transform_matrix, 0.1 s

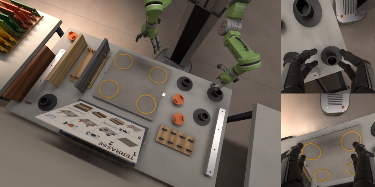R 486 -117 1009, 0 0 -100, 0 100 0, 126, tips 18 -74 147, 18 74 147, -18 74 147, -18 -74 147. L 381 385 926, 0 0 -100, -99 17 0, 58, tips 18 37 147, 18 -36 147, -18 -36 147, -18 36 147. Base. Camera 991 165 1691, -30 -16 -94, -61 79 6
right matrix: -1.000 0.000 -0.002 0.486 0.000 1.000 0.000 -0.117 0.002 0.000 -1.000 1.009; gripper: 0.126; thumb: 0.018 -0.074 0.147; index: 0.018 0.074 0.147; middle: -0.018 0.074 0.147; ring: -0.018 -0.074 0.147
left matrix: -0.169 -0.986 -0.001 0.381 -0.986 0.169 -0.004 0.385 0.004 0.000 -1.000 0.926; gripper: 0.058; thumb: 0.018 0.037 0.147; index: 0.018 -0.036 0.147; middle: -0.018 -0.036 0.147; ring: -0.018 0.036 0.147
base: 0.000 0.000 0.000

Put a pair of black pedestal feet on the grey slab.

right matrix: -1.000 0.000 -0.001 0.486 0.000 1.000 0.000 -0.117 0.001 0.000 -1.000 1.009
left matrix: -0.321 -0.947 -0.002 0.374 -0.947 0.321 -0.005 0.405 0.005 0.001 -1.000 0.915; index: 0.018 -0.037 0.147; middle: -0.018 -0.037 0.147; ring: -0.018 0.037 0.147
